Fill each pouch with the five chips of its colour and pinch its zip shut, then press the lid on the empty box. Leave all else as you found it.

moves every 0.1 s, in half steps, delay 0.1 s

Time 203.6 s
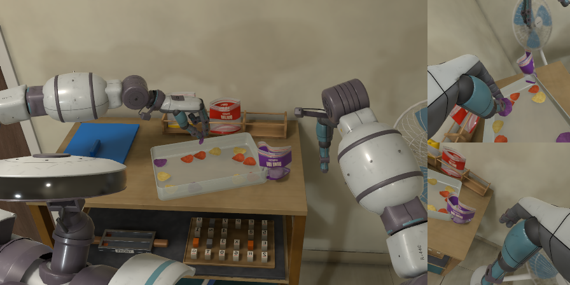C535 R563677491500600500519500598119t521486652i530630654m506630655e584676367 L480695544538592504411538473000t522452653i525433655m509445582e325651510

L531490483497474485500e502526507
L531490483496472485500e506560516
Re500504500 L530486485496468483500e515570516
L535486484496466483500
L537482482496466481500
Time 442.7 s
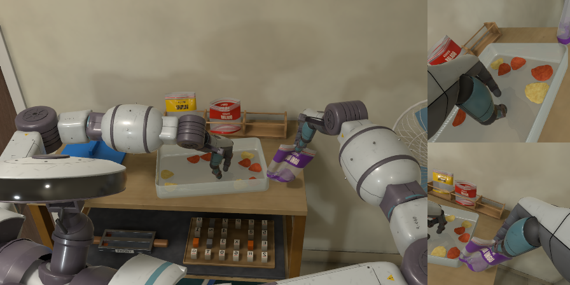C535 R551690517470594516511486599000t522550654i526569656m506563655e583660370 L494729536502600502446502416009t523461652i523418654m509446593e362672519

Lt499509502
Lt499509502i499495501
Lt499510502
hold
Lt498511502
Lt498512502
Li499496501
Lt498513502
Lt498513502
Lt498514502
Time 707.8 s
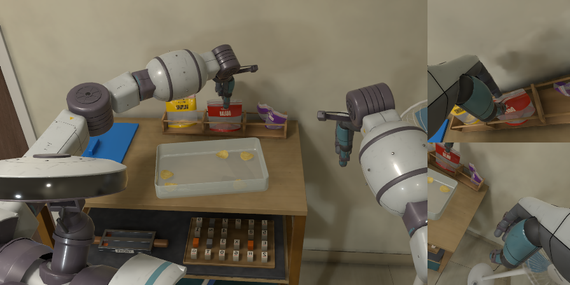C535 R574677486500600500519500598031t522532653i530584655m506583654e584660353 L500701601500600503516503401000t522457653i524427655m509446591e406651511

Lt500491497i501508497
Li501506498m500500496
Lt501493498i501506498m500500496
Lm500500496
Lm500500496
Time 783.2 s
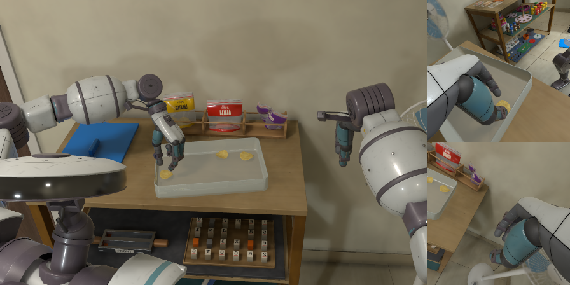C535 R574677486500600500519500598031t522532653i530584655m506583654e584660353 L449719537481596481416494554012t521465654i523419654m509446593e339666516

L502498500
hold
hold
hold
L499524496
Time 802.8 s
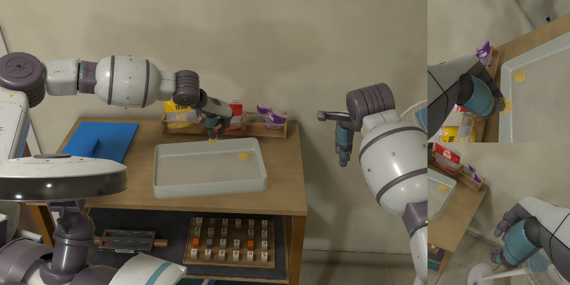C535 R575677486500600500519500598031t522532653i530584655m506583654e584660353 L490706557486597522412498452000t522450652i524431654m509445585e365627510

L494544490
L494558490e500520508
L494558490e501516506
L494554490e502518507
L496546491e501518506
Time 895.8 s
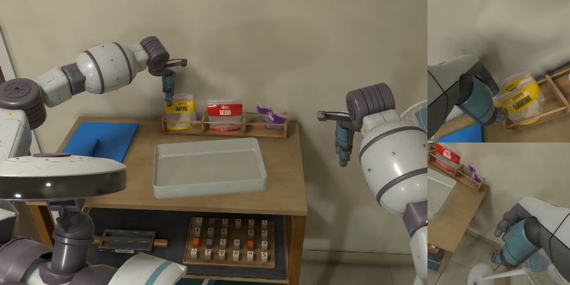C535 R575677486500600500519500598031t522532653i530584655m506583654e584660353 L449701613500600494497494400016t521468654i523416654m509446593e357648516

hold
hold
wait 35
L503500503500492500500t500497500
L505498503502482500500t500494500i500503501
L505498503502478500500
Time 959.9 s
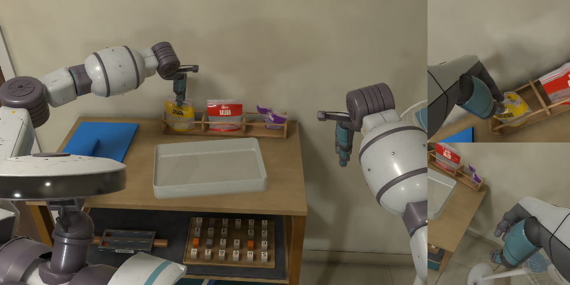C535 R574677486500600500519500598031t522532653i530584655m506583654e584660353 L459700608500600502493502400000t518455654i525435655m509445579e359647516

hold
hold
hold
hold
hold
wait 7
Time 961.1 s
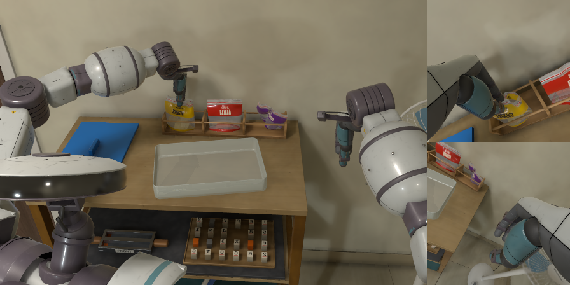C535 R574677486500600500519500598031t522532653i530584655m506583654e584660353 L459700608500600502493502400000t518455654i525435655m509445579e359647516

hold
hold
hold
hold
hold
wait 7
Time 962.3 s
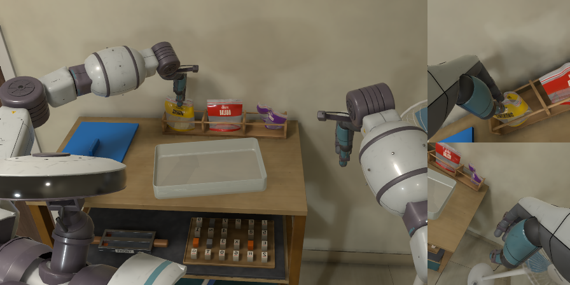C535 R574677486500600500519500598031t522532653i530584655m506583654e584660353 L459700608500600502493502400000t518455654i525436655m509445579e359647516

hold
hold
hold
hold
hold
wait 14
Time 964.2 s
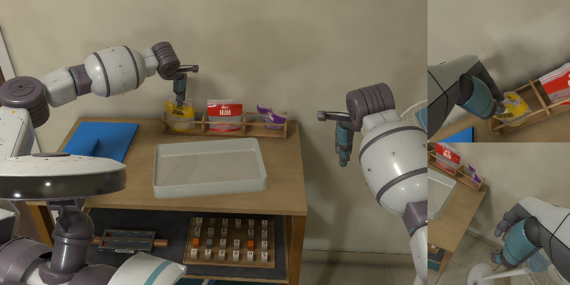C535 R574677486500600500519500598031t522532653i530584655m506583654e584660353 L459700608500600502493502400000t518455654i525435655m509445579e359647516

hold
hold
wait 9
Lt503494498i500504498m500500502
Lt503507500i498488501m500500507
Lt503518500i498483500m500501513
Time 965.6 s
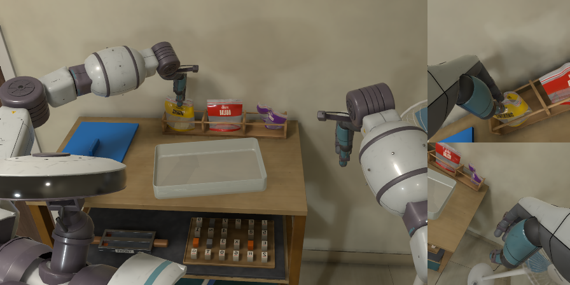C535 R574677486500600500519500598031t522532653i530584655m506583654e584660353 L459700608500600502493502400000t518455653i525435655m509445580e359647516

Lt502520500i497476500
Lt501513500i498483499m500500503
Lt500505500m500500502
hold
hold
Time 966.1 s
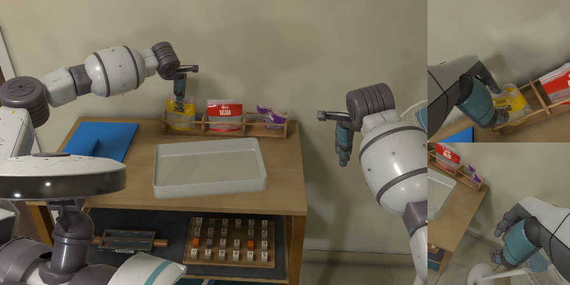C535 R574677486500600500519500598031t522532653i530584655m506583654e584660353 L459701608500600502493502400026t521474653i522410655m509445591e359647516

hold
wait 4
L500498500
L500486500
L502472500
L506466499500504500500
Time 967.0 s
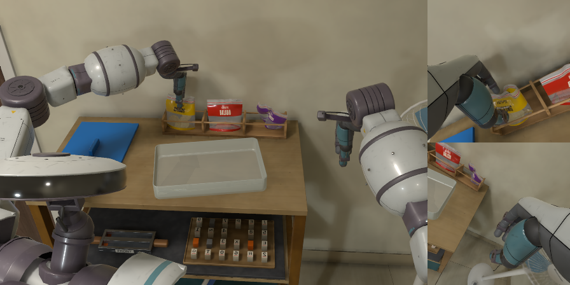C535 R574677486500600500519500598031t522532653i530584655m506583654e584660353 L459699608500600502493502400027t521474654i522409655m509446593e360646516

L515470497500510500500
L524476495500514500500e509488496
L528484494500518500500
L520492495500514500500
hold
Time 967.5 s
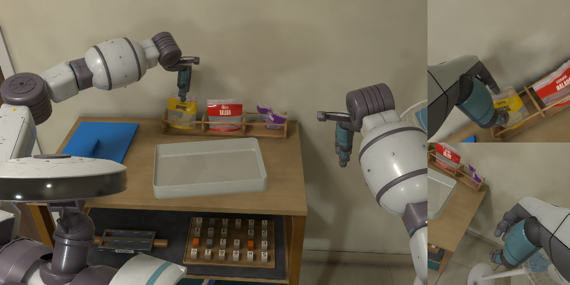C535 R575677486500600500519500598031t522532653i530584655m506583654e584661353 L464692607500600502482502402027t521474654i522409655m509446593e362644516

L500500500
hold
hold
hold
hold
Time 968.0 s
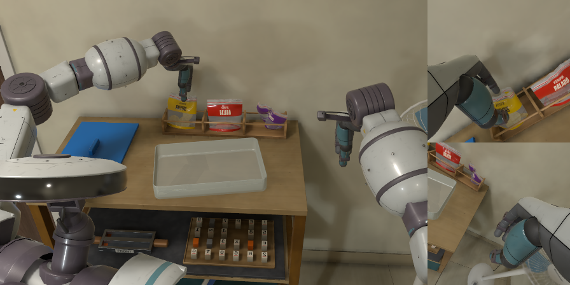C535 R574677486500600500519500598031t522532653i530584655m506583654e584660353 L465692607501600502481502402027t521474654i522409655m509446593e362644516

hold
hold
hold
hold
hold
L515506516498504501500
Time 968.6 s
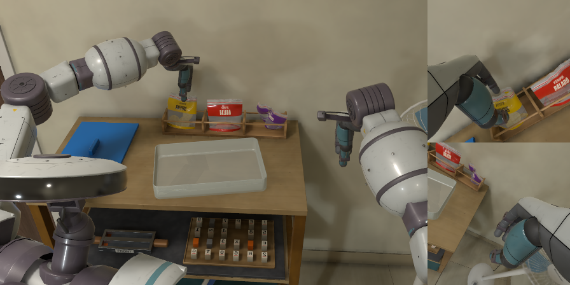C535 R574677486500600500519500598031t522532653i530584655m506583654e584660353 L465692607501600502481502402027t521474654i522409655m509446593e362644516

L528512529494506501500
L532522530493506502500
L525530525495506503500
L513532514
L503532505e503512503
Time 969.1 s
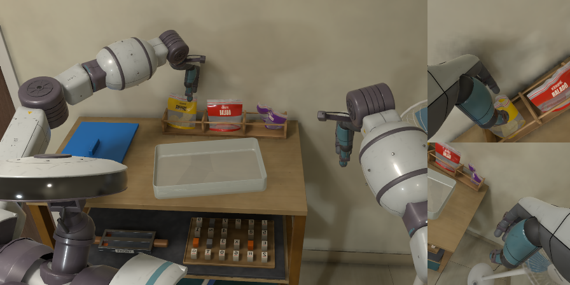C535 R575678486500600500519500598031t522532653i530584655m506583654e584660353 L471697613499600497476496403027t521474654i522409655m509446593e374649517

L498522500500500498500e495504503
hold
hold
hold
hold
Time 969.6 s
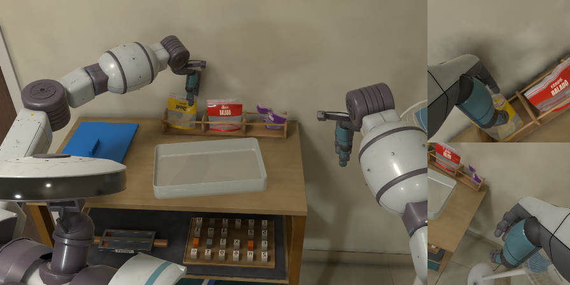C535 R574677486500600500519500598031t522532653i530584655m506583654e584660353 L471701613500600497476497403027t521474654i522409655m509446593e373650517

hold
hold
L498500501500498500500t500496500i500501500
L496502501500496500500t500493499i500504500
hold
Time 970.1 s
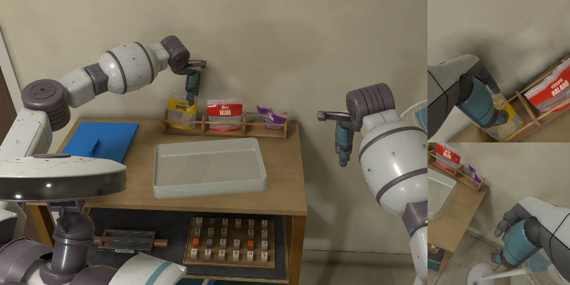C535 R574677486500600500519500598031t522532653i530584655m506583654e584660353 L470701613500600497477497403024t521472654i522410655m509446593e373650517

Lt500495500i500504500
L500500500i500504500
Lt500498500i501504500
Lt500496500i501504500
Lt500496500i501504500
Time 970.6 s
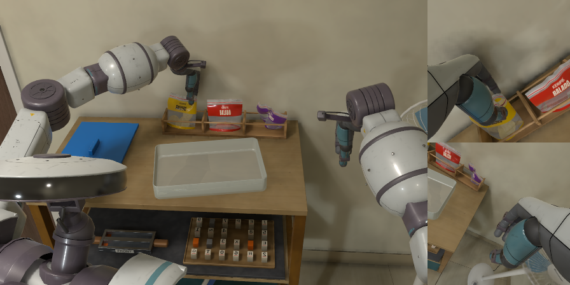C535 R574677486500600500519500598031t522532653i530584655m506583654e584660353 L470701613500600497478497403015t522466653i523416655m509446593e373650517

Li500504500
Lt500496500i500504500
Lt500496500i500504500
Lt500496500i501504500
Lt500496500i501504500
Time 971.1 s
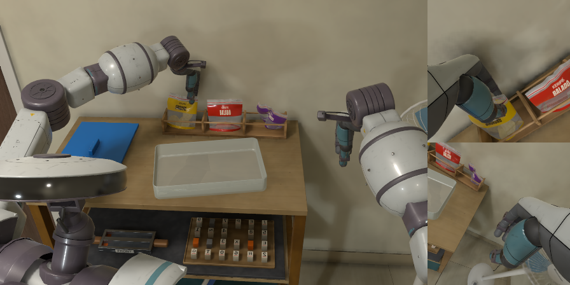C535 R574677486500600500519500598031t522532653i530584655m506583654e584660353 L470701613500600497478497403006t522460653i523422655m509446593e373650517

Lt499496500i500504500
Lt500496500i500504500
Lt500495500i500504500
Lt500495500i501504500
Lt500495500i501505500
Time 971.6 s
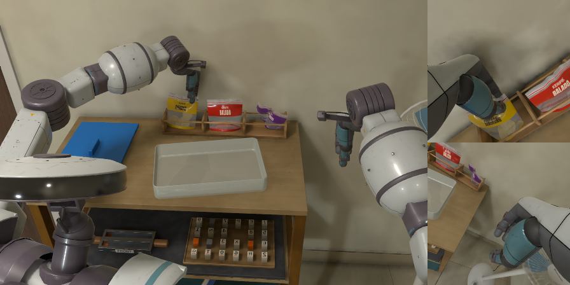C535 R574677486500600500519500598031t522532653i530584655m506583654e584660353 L470701613500600497478497403000t522454653i524428655m509446593e373650517

Lt500495500i501505500
Lt500495500i500505500
Lt500493499i501506499
Lt500495499i500504499
Lt500491497i501508498m500500499
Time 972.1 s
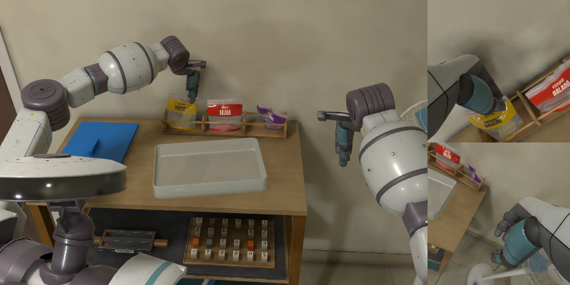C535 R574677486500600500519500598031t522532653i530584655m506583654e584660353 L470701613500600497478497403000t521452655i525431656m509446593e373650517

Lt501487496i502512496m500500496
Lt501486495i502513495
Li502513496m500500496
Lm500500496
Lm500500496
Lm500500496
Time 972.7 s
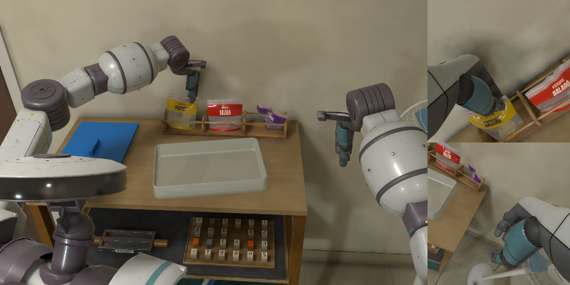C535 R574677486500600500519500598031t522532653i530584655m506583654e584660353 L470701613500600497478497403000t521451654i524431656m509446587e373650517

L498500501m500500496
Lm500500496
Lm500500496
Lm500499497
hold
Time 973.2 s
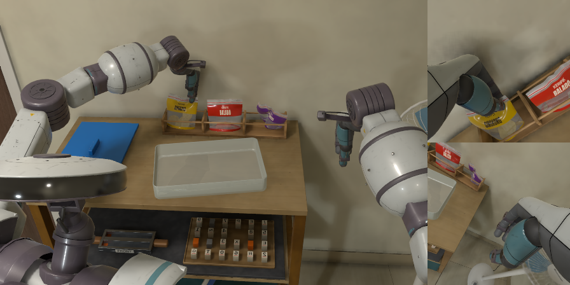C535 R574677486500600500519500598031t522532653i530584655m506583654e584660353 L470701613500600497478497403000t521451654i524431656m509445580e373650517

Lm500499499
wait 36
Lt501487496i502513496
Lt501495498i501506498m500501504
Lt501506499i500496499m500500507
Lt500512499i499489499m500502510
Lt500513500i499489499m500501510
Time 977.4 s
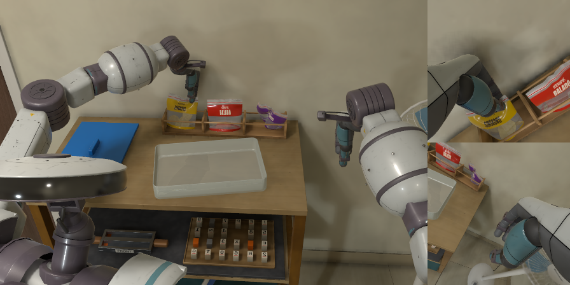C535 R574677486500600500519500598031t522532653i530584655m506583654e584660353 L470701613500600497478497403000t521452653i524430656m509445582e373650517

Lt500508500i499493500m500500503
Lm500500503
Lm499500502
hold
hold
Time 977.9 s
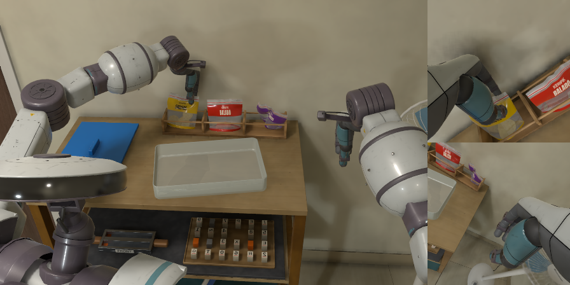C535 R574677486500600500519500598031t522532653i530584655m506583654e584660353 L470701613500600497478497403010t522463653i523420655m509446592e373650517

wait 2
L496500501
L480498507502500500500
L470498513504500499500
L479500509
hold
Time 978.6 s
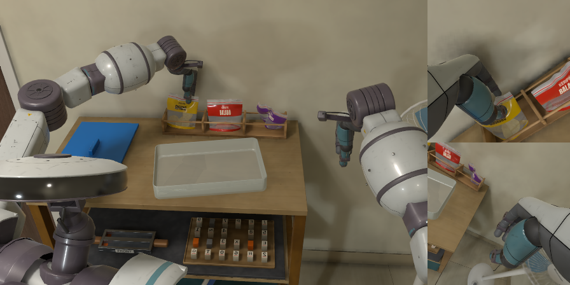C535 R575677486500600500519500598031t522532653i530584655m506583654e584660353 L467701614500600498478498403010t522463653i523420655m508446592e370650517

L502500500
hold
hold
hold
hold
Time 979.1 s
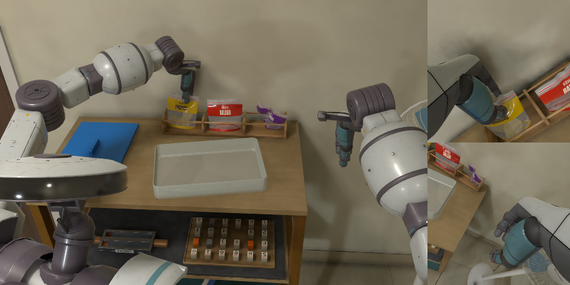C535 R575677486500600500519500598031t522532653i530584655m506583654e584660353 L466701615500600499478499403010t522463653i523420655m508446592e369650517

hold
hold
hold
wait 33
Lt499498500i500504500
Lt500496500i501506500
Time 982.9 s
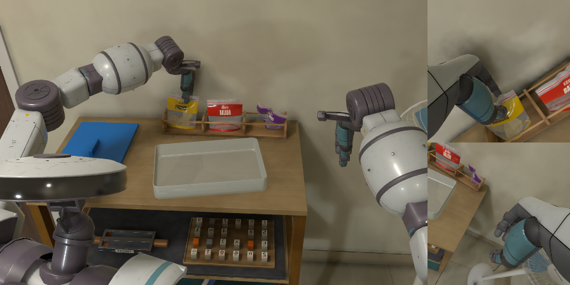C535 R574677486500600500519500598031t522532653i530584655m506583654e584660353 L466701615500600499478499403010t522463653i523420655m508446592e369650517

Lt500496500i501506500
Lt500496500i501506500
Lt500496500i501506500
Lt500496500i501506500
Lt500496500i501506500
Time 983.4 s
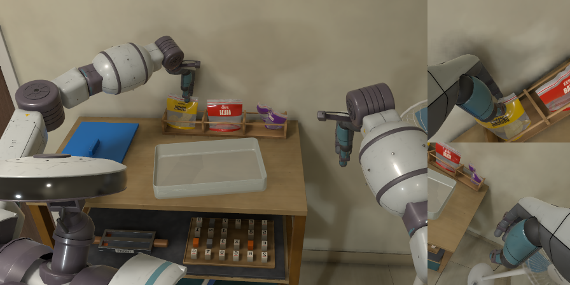C535 R574677486500600500519500598031t522532653i530584655m506583654e584660353 L466701615500600499478499403000t522457653i525430655m508446592e369650517

Lt499496500i500506499
Lt500496500i501507498
Lt500495500
Lt500496500i500501500
Lt500495498i500504499
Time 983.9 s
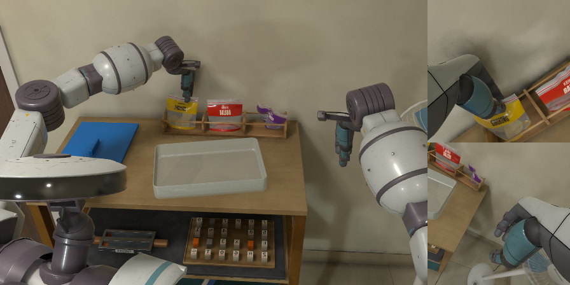C535 R574677486500600500519500598031t522532653i530584655m506583654e584660353 L466701615500600499478499403000t521455654i525434655m508446592e369650517

Lt501491497i501510497m501500497
Lt502488496i502513496m501500496
Lm500500496
Lm500500496
Lm500500496
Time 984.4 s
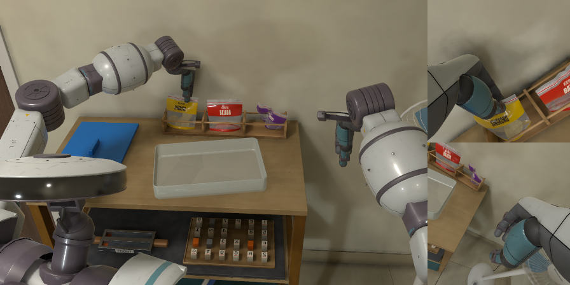C535 R574677486500600500519500598031t522532653i530584655m506583654e584660353 L466701615500600499478499403000t520455654i525435655m509446588e369650517

Lm500500496
Lm500500496
Lm500500496
Lm500500496
Lm500499497
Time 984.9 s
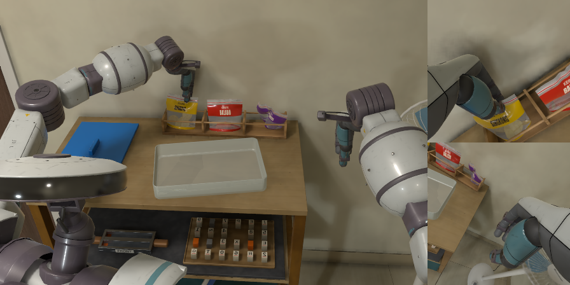C535 R574677486500600500519500598031t522532653i530584655m506583654e584660353 L466701615500600499478499403000t519455654i525435655m509446582e369650517

hold
Lm500499499
hold
hold
hold
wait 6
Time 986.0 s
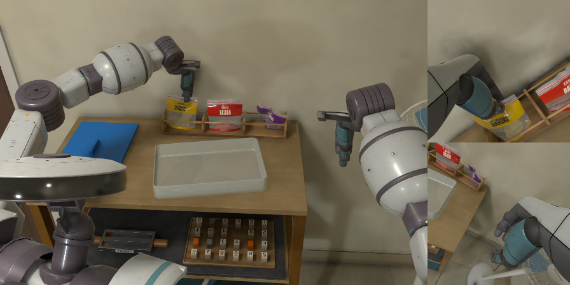C535 R574677486500600500519500598031t522532653i530584655m506583654e584660353 L466701615500600499478499403000t518455654i525436655m509445579e369650517

hold
hold
hold
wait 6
Li502511496
Lt505487497
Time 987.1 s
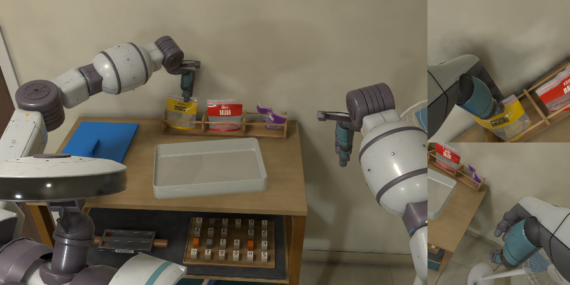C535 R574677486500600500519500598031t522532653i530584655m506583654e584660353 L466701615500600499478499403000t518455653i525436655m509445579e369650517

hold
hold
hold
hold
hold
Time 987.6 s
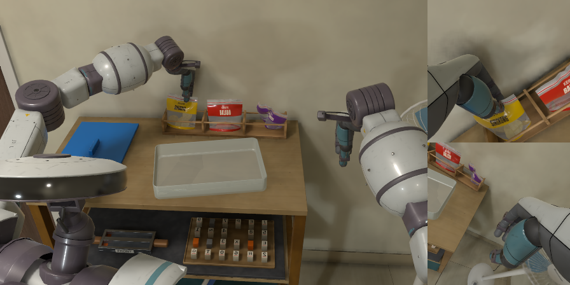C535 R574677486500600500519500598031t522532653i530584655m506583654e584660353 L466701615500600499478499403000t518454654i525434655m509445579e369650517

hold
hold
hold
hold
hold
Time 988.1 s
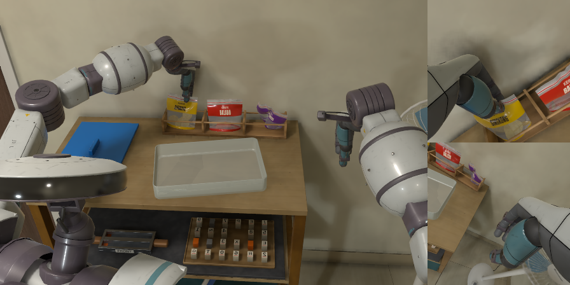C535 R574677486500600500519500598031t522532653i530584655m506583654e584660353 L466701615500600499478499403000t518454654i525435655m509445579e369650517

hold
hold
hold
hold
hold
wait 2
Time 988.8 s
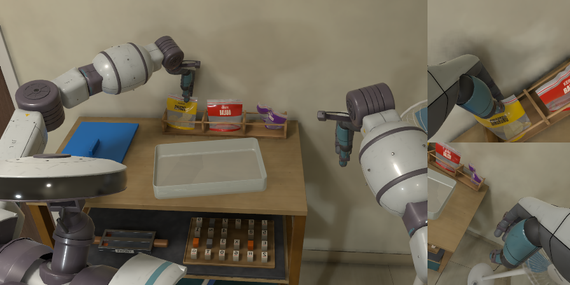C535 R574677486500600500519500598031t522532653i530584655m506583654e584660353 L466701615500600499478499403000t519454654i525435655m509445579e369650517

hold
hold
hold
hold
hold
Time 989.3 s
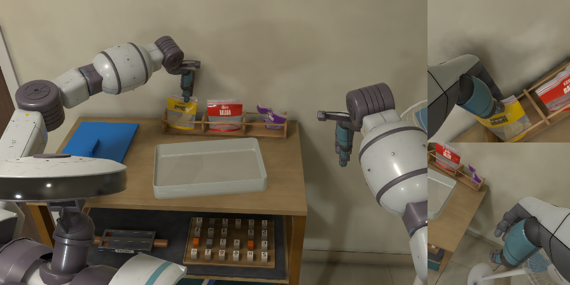C535 R574677486500600500519500598031t522532653i530584655m506583654e584660353 L466701615500600499478499403000t518454654i525435655m509445579e369650517

hold
hold
hold
hold
hold
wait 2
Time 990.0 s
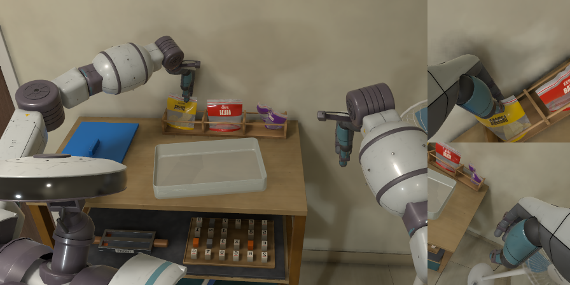C535 R574677486500600500519500598031t522532653i530584655m506583654e584660353 L466701615500600499478499403000t518454654i525435655m509445579e369650517

hold
hold
hold
hold
hold
hold
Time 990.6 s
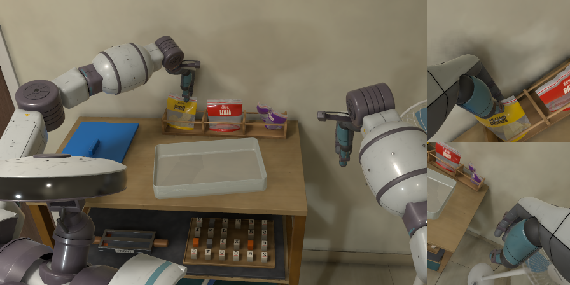C535 R574677486500600500519500598031t522532653i530584655m506583654e584660353 L466701615500600499478499403000t518454654i525435655m509445579e369650517

hold
hold
hold
hold
hold
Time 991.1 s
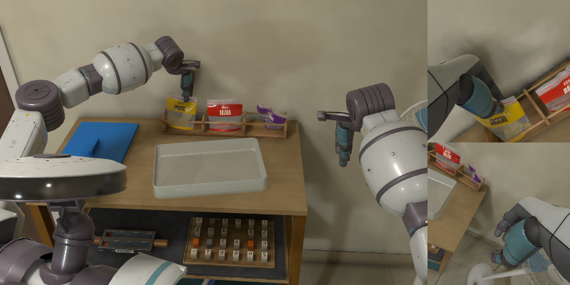C535 R574677486500600500519500598031t522532653i530584655m506583654e584660353 L466701615500600499478499403000t517454654i525435655m509445579e369650517

hold
hold
hold
hold
hold
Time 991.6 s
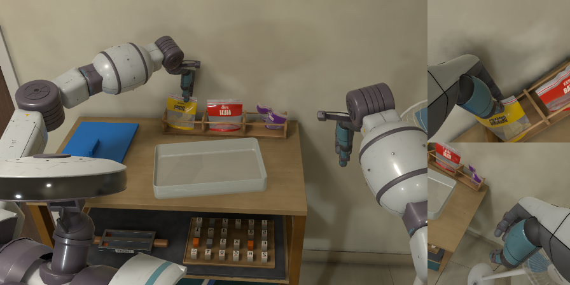C535 R574677486500600500519500598031t522532653i530584655m506583654e584660353 L466701615500600499478499403000t517454654i525435655m509445579e369650517

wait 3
Lt505489497i501509497
Lt505497498i500500499m500501505
Lt504507499i498488500m500502509
Lt503511500i497480501m500500508
Lt501511501i498485500m500499508
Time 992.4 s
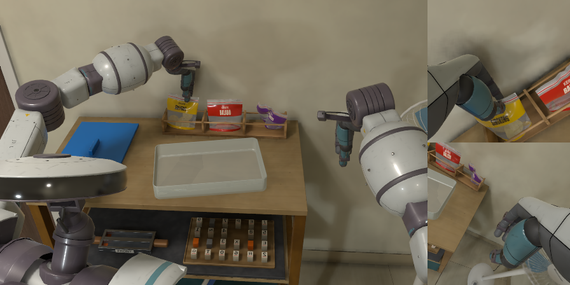C535 R574677486500600500519500598031t522532653i530584655m506583654e584660353 L466701615500600499478499403000t521457653i524429655m509446586e369650517

Lm500500506
Li500500499
hold
hold
hold
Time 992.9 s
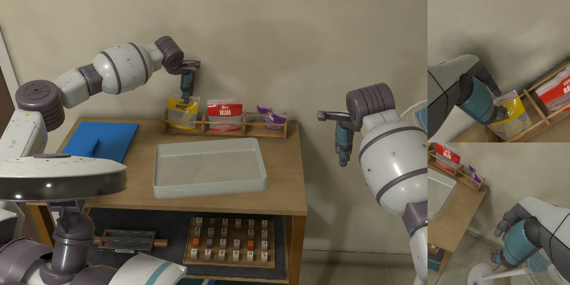C535 R574677486500600500519500598031t522532653i530584655m506583654e584660353 L466701615500600499478499403013t521466654i523419655m509446593e369650517

L500490500
L498468500
L485454501500498500500
L461460501502494500500e468476494
L436474503502492500500e446482495
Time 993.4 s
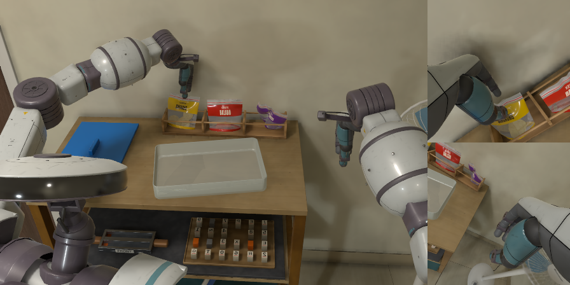C535 R575677486500600500519500598031t522532653i530584655m506583654e584660353 L464694615500600499479499402013t521466654i523419655m509446593e369648517

L420486505502490499500e431490496
L418494507502490499500e430492493
L422500506502490500500e438496493
L441496504e452496493
L471498501500498500500
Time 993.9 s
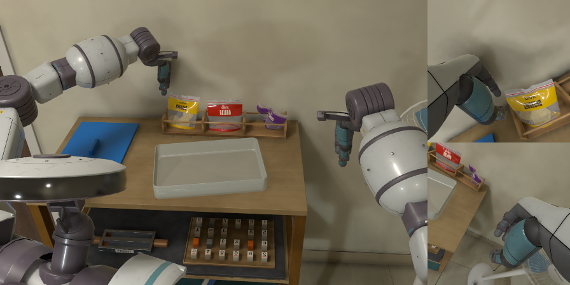C535 R574677486500600500519500598031t522532653i530584655m506583654e584660353 L443691617500600502487502401013t521466654i523419655m509446593e352645515

L494500501500498500500
hold
hold
L529500499498504501500
L556502497496506501500
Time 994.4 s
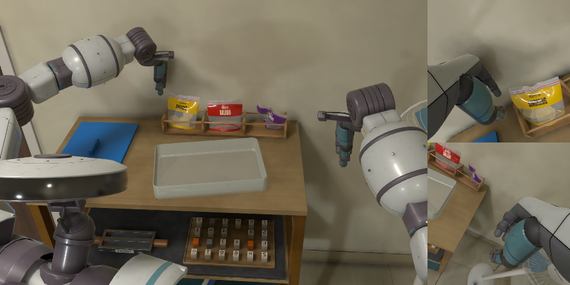C535 R575677486500600500519500598031t522532653i530584655m506583654e584660353 L442691617500600502488502401013t521466654i523419655m509446593e349645515

L575504496496508501500
L573508497498510501500
L554518497e543506502
L530532497500502500500e526508504
L511540498e505516503
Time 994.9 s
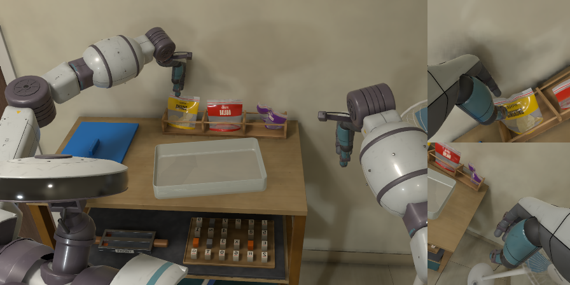C535 R575678486500600500519500598031t522532653i530584655m506583654e584661353 L458694616499600499481499402013t521466654i523419655m509446593e364646516

L502538500e497516503
L500526502
hold
L500500498
hold
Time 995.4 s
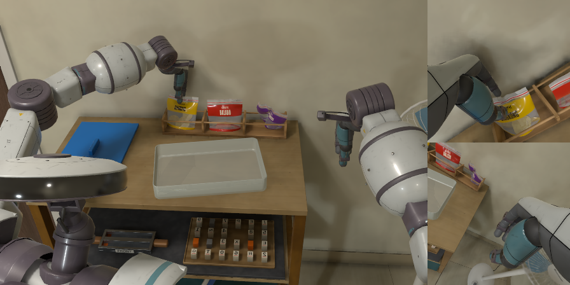C535 R575677486500600500519500598031t522532653i530584655m506583654e584660353 L459700616500600499482499402013t521466654i523419655m509446593e364649517

hold
hold
hold
hold
hold
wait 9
